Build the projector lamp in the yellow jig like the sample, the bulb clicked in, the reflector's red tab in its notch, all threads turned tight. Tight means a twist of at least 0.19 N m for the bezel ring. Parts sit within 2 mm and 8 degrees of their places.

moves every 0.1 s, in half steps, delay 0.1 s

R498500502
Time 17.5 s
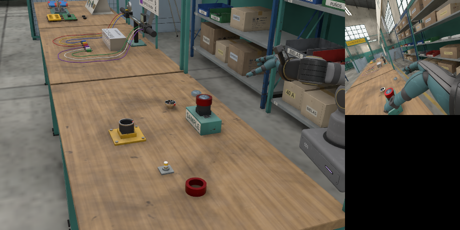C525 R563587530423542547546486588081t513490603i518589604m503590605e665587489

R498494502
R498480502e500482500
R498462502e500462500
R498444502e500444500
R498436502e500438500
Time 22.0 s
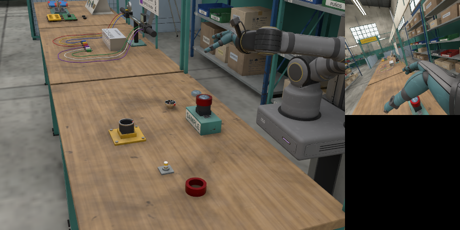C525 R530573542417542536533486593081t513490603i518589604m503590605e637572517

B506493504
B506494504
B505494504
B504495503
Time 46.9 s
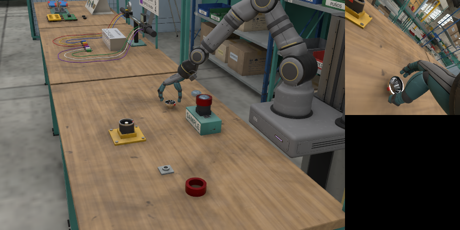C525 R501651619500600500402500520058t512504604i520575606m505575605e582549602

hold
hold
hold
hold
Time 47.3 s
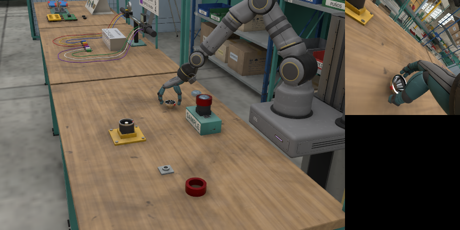C525 R501653619500600500402500520058t512504604i520575606m505575605e580550602

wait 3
Rt500506500i500497500m500495500
hold
R500498502m500495500
Rt500505500i500497500m500495500
Rt500504500m500495500
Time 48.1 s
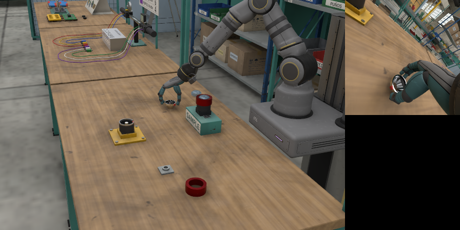C525 R501653619500600500402500520049t513509604i520572606m505570606e580550602

Rt500504500i500497500m500495500
R498500500t500504500i500497500m500495500
Rt500499500i500496500m500500499
Ri500496500
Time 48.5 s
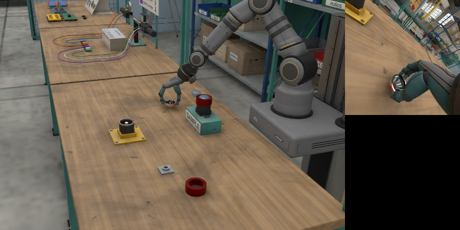C525 R501653619500600500402500520043t513512605i520568606m505566606e580550602

R500496500i500495500
R500478500i500495499
R498454496500498500500t500502500i500499499
R488434480504490504500t500507499i500498499m500498500
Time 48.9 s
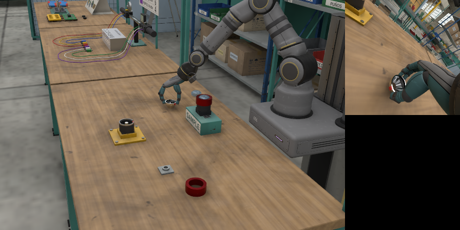C525 R501651619500600500402500520043t512510605i520564605m505567605e581549602

R475424460508480512500t501512499i500497500m500496500
R461432439512468518500t501512499i500494500m500495500
R453444425514462522500t501510499
R447454417516458524500t501511499i499492499m500494499
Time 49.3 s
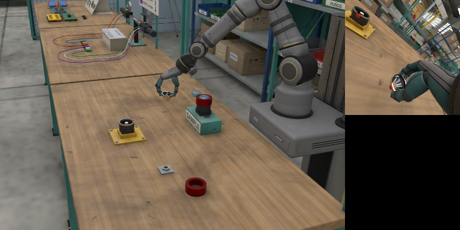C525 R496640612492600505401492507040t513513604i521565606m505566605e585546600

R446460413516456526500t501507499i499494499m500496499
R444464409516454524500
R444466407514452522500
R440468403512452516500
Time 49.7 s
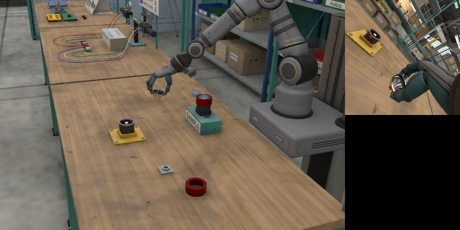C525 R488635600480597510403481485040t513512604i520564605m505565605e585546600

R440472399510450510500
R438476397508448500500
R440482397504448492500
R442488401502450484500
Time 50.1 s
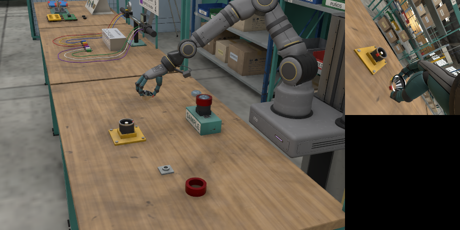C525 R478631584473596509412479458040t513512604i520564605m505565605e581550603

R446494403500454478500
R448498407500456472500
R450502407497458470500
R452508409497458468500
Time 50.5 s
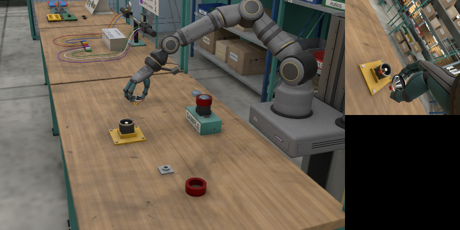C525 R469630568485599503425491435040t513512604i520564605m505565605e566564606

R456514415497460470500t501509499
R469526437498470476500t501511499m500496499
R481534460500482486500t501512499i499494499
R492532482500492494500m500495499
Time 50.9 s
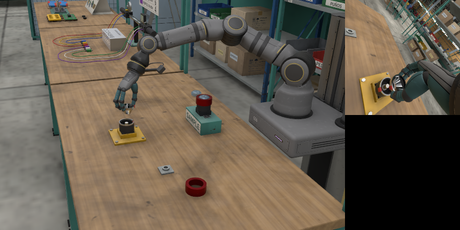C525 R463633556499600500437499422040t513512604i520564605m505565605e554577597

R496524494t501510499m500496499
Rt500508499i499495499m500497499
R500506500
hold
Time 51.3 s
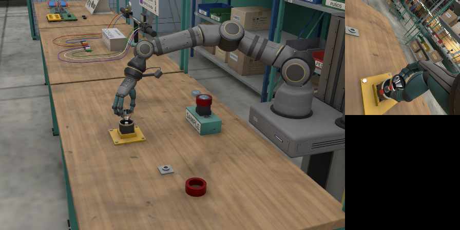C525 R463636555500600500438500421040t513512605i520565605m505565605e552579596

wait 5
R500500500500500498500
hold
R502498500
R502498502
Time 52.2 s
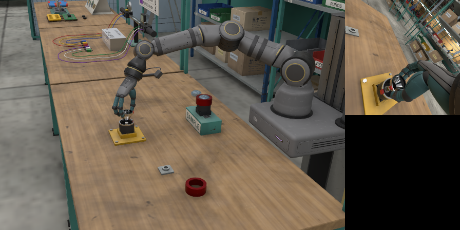C525 R463636555500600500438500422040t513512604i520564605m505565605e552580596

hold
hold
hold
R500512500502500500500
R500524502
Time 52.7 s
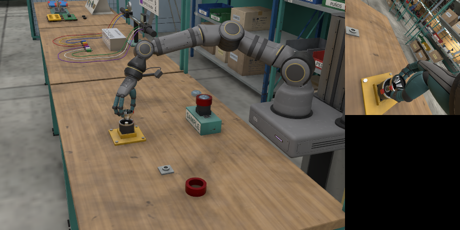C525 R463636556500600500438500422040t513512604i520564605m505565605e552579596

R500534502
R500536502502500502500
R500530502
R500522500
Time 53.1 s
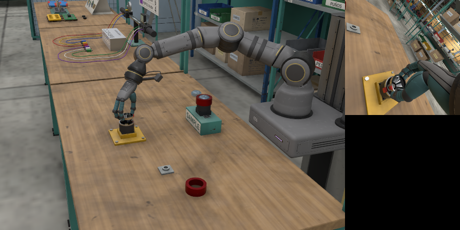C525 R463640556500600501438501422040t513512604i520564605m505565605e552581596

R500512500
R500506500
hold
hold
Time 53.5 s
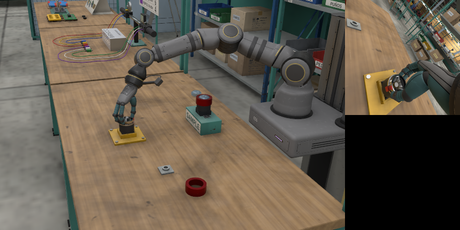C525 R463643556500600501438501422040t513512604i520564605m505565605e552582596

hold
Rt500505500i500498500m500498500
Rt501500500i500499500m500499500
Rt500499500i500501500m500501500
R500498500t500499500i500502500m500502500
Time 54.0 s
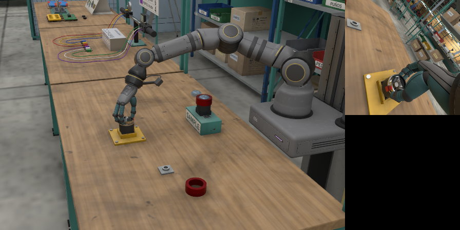C525 R463643556500600501438501422042t513511605i520565605m505565605e552582596

R500490500t500498500i500503500m500503500
R500476500t500497500i500503500m500504500
R500460500t500494500i500508500m500508500
R500452500
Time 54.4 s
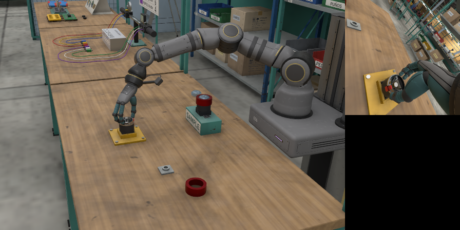C525 R463642556500600502438501422046t513509605i520568605m505568605e552581596

R500454500m500505501
R500462500
R500474500
R500484500
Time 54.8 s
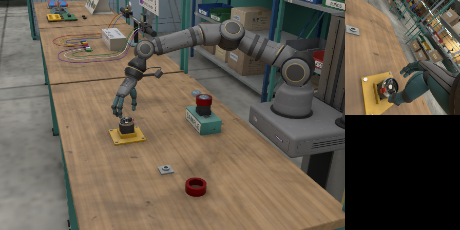C525 R463635556500600502438501422058t513504605i520574605m505575605e553578596

hold
R500496500
hold
hold
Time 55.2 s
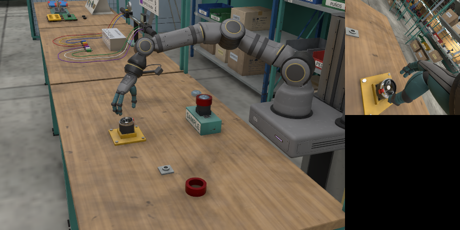C525 R463633556500600502438501422058t513504605i520574605m505575605e553578595

hold
R500516498
R498534496
R498544494
R498542494
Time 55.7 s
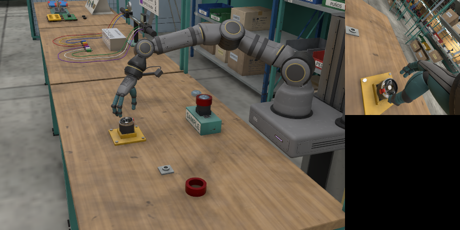C525 R463637555500600502438501422058t513504605i520574605m505575605e552579595

R500532494
R500522496
hold
hold
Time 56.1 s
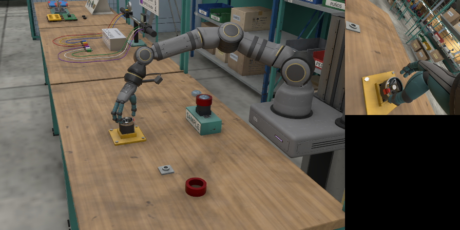C525 R463641555500600502438501422058t513504605i520574605m505575605e552581595

R498502498
R496502496
R494502494
R494502492
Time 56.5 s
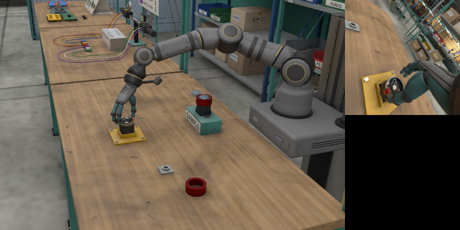C525 R462642554500600502438501422058t513504605i520574605m505575605e551581595

hold
hold
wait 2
R500494500
R502488502
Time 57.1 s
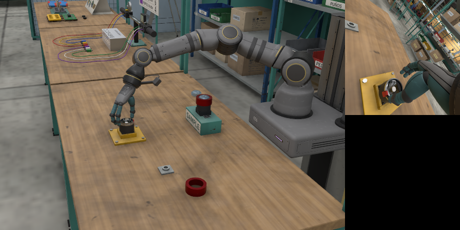C525 R462642553500600502438501422058t513504605i520574605m505575605e551582594

R504474506
R506462512
R506454514
R506456514
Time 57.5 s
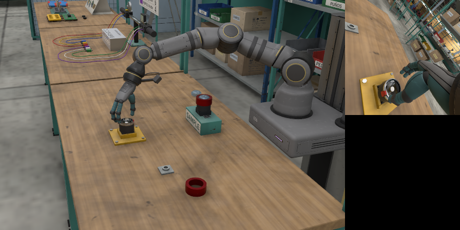C525 R462639554500600502438501422058t513504605i520574605m505575605e551580594

R504468508
hold
R502492502
hold
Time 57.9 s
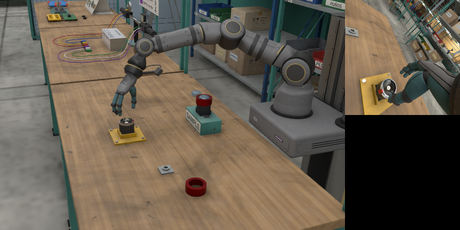C525 R463633556500600502438501422058t513504605i520574605m505575605e553578595

hold
hold
hold
R510496518500506508500t500501500
R523492538500514516500
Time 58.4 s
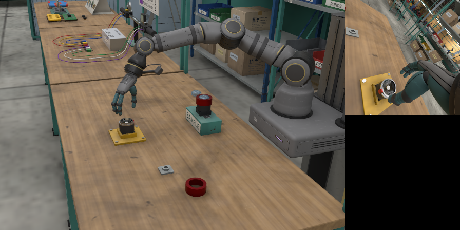C525 R463633556500600502438501422058t513504605i520574605m505575605e553577595

R537486563502522526500
R547484579503526532500
R554484589503530536500
R558486595503532536500
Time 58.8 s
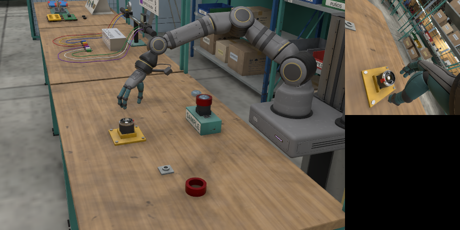C525 R468631565486599504430493429057t513504605i520574605m505575605e562568603

R558488603503536534500
R556492611503538530500
R550496621500542526500
R546500629500544520500
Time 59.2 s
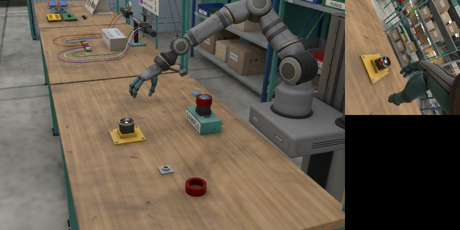C525 R477629584468594510419478446057t513504605i520574605m505575605e580554609

R542504635498546516500
R538506637496548510500
R540508637494550506500
R544512635494550504500
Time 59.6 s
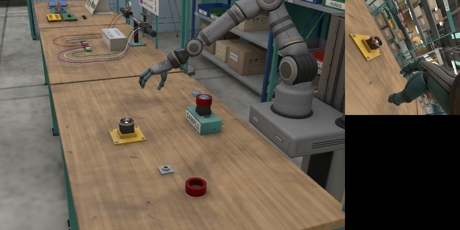C525 R484630605465592517410471468057t513504605i520574605m505575605e588550609

R556514631494550504500
R568518625494550502500
R580520617494550502500
R590522608494550502500
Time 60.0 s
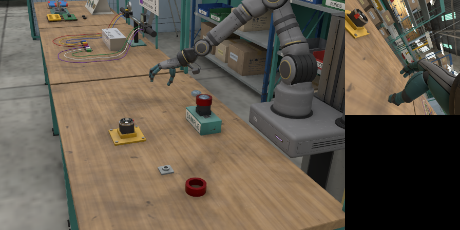C525 R492632623468592522405469491057t513504605i520574605m505575605e592548608

R600524598494550502500
R608526590494548502500
R614528584496546502500
R615528580496546502500
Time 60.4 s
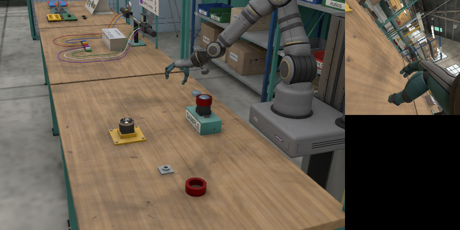C525 R510636640473592527408468520057t513504605i520574605m505575605e598544605

R611528574496544502500
R603524566496540502500
R581518553496532502500
R561514539498522500500
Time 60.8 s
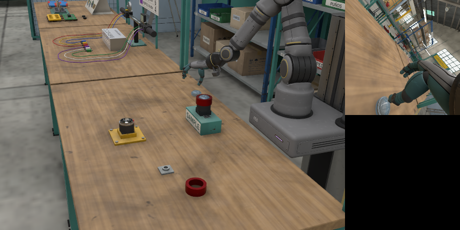C525 R527640650478593531415467540057t513504605i520574605m505575605e602543603

R538510525498514500500
R522506516498510500500
R512502508
hold
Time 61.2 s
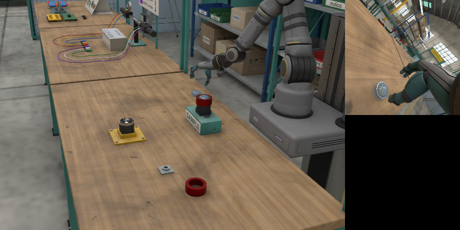C525 R532642654480593531418467546057t513504605i520574605m505575605e603543604

hold
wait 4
R496502498
hold
hold
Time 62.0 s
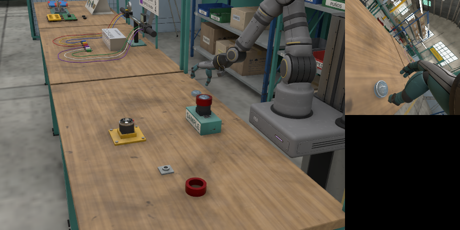C525 R533642654480593531418467547057t513504605i520574605m505575605e603543604

hold
hold
R494508502490500492500
R490518506478500484500
R484528508468502479500
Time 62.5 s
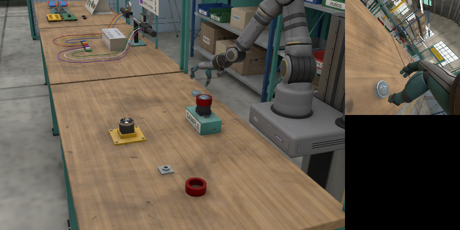C525 R532643654483595527417471548057t513504605i520574605m505575605e603543604

R482534510462502475500
R480544508460502475500
R482552508464502477500
R486554504474502482500
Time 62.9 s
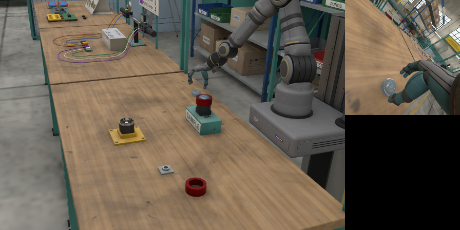C525 R530648655494599509415490553057t513505605i520574605m505575605e600545608

R492548502
R496536500
R498524500
hold
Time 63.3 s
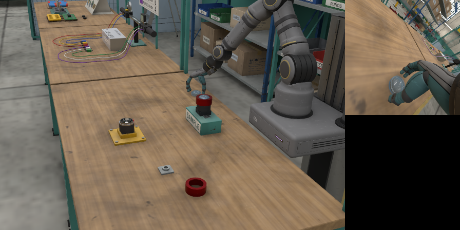C525 R530656655500600500416500554057t513505605i520574605m505575605e595550613

hold
hold
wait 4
R500500500t500504500i500494500m500495500
hold
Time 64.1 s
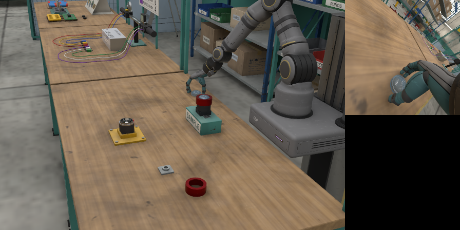C525 R529657655500600501416500554056t513505605i520573605m505574606e595551614

Rt500504500m500495500
R500502502t500504500i500495500m500495500
Rt500504500i500495500m500495500
R500500500t500504500i500495500m500495500
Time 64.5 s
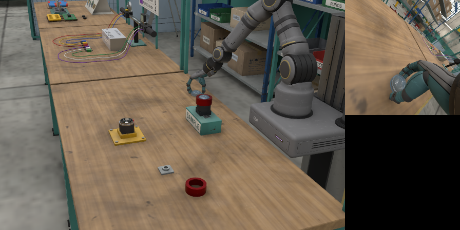C525 R530657655500600500416500554044t513510605i520566605m505567606e595551614

Rt500504500i500495500m500495500
Rt500499500i500501500m500494500
Rt500504500i500499500m500499499
R500496500t500509499i499497500m500498499
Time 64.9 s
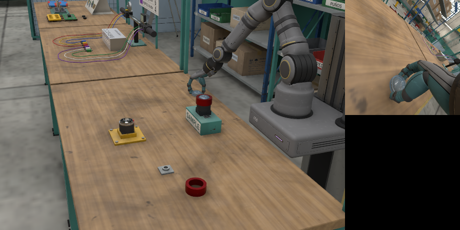C525 R530657655500600501416500554042t513509605i520565605m505564606e595551614

R500478500t501514498i499495499m500497498
R498454498t500511498
R486428492502498500500t500511499i500493499m500493499
R470414485506496500500m500493499
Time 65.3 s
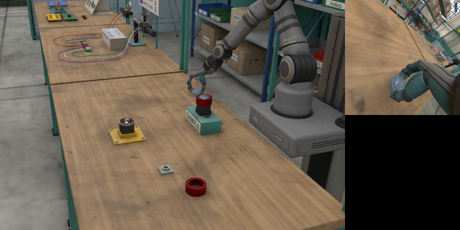C525 R530652655500600501416500554040t513512604i520565605m505565605e597548611

R439416467512490502500
R413426452520486504500
R391436438524482506500
R379442428526482508500
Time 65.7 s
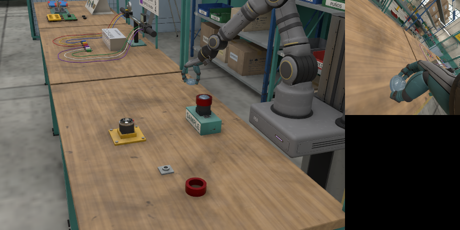C525 R519640650499600509412494548040t513511605i521563605m505564605e592544600

R380446416524480510500t501513498i499495499
R386450404520478510500
R398454390514476512500
R410460380508476514500
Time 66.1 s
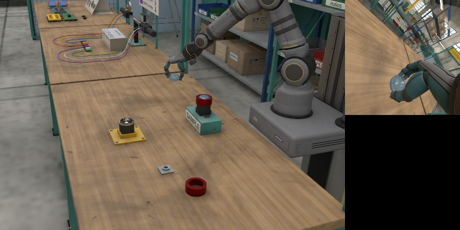C525 R500632637492598520408485537040t513512604i520564605m505564605e583543588

R424466369502476516500
R436472363498476518500
R445476359492476518500
R453480357488476516500
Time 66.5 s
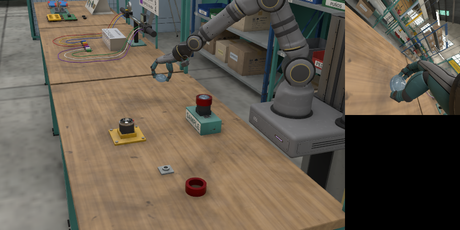C525 R489627617481596519406477525040t513512604i520564605m505564605e582542580

R457484355486476514500
R457486355486476510500
R453492355486478504500
R449496355488478498500
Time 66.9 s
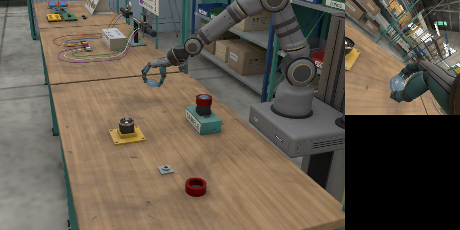C525 R482625597474596510405472516040t513512604i520564605m505564605e583542578

R443502357490480490500
R440508359492482480500
R434516361493484470500
R430526369497486462500
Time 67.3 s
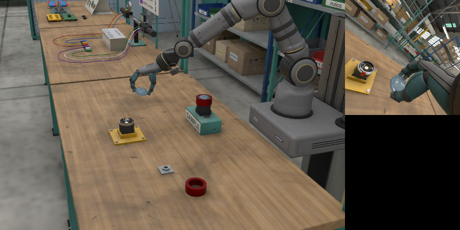C525 R472626572481598502402481506040t513512604i520564605m505564605e575546569

R438540389499488464500
R450552413499492470500
R469554445500494480500
R484550472
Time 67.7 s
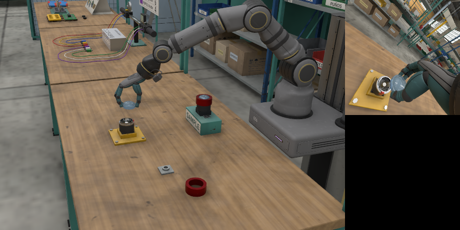C525 R464633557499600501400499501040t513512604i520564605m505564605e564557562

R494538490
R498526500
R500514502
R500506502
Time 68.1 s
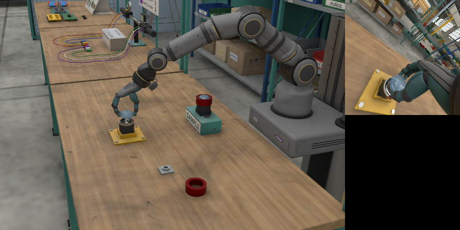C525 R463638555501600500400501501040t513512604i520564605m505564605e561560562

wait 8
R502498502
hold
hold
hold
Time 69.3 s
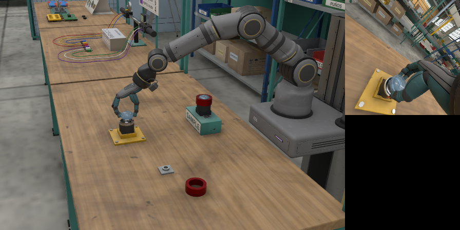C525 R463638556500600500400500500040t513512604i520564605m505564605e561560562

hold
R498508500
R496516502
R496522502
R496522502
